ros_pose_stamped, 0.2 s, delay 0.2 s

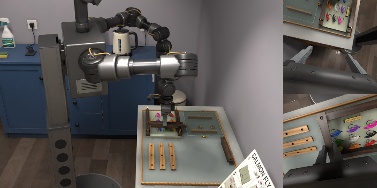R 419 -203 912, 0 0 -100, 28 96 0, 21. L 527 149 972, -12 -43 -90, -96 27 0, 110. Base. Camera -80 -1517 1850, 24 84 -48, 96 -26 1
right_pose: {position: {x: 0.4191, y: -0.2032, z: 0.9121}, orientation: {x: 0.143, y: 0.990, z: 0.001, w: 0.002}}
right_gripper: {position: 0.0210}
left_pose: {position: {x: 0.5274, y: 0.1489, z: 0.9725}, orientation: {x: 0.590, y: -0.775, z: 0.138, w: 0.181}}
left_gripper: {position: 0.1100}
base: {forward: 0.0000, left: 0.0000, turn_left: 0.000}

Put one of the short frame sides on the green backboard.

right_pose: {position: {x: 0.4181, y: -0.2014, z: 0.9015}, orientation: {x: 0.138, y: 0.990, z: 0.001, w: 0.002}}
right_gripper: {position: 0.0001}
left_pose: {position: {x: 0.5276, y: 0.1482, z: 0.9725}, orientation: {x: 0.590, y: -0.775, z: 0.138, w: 0.181}}
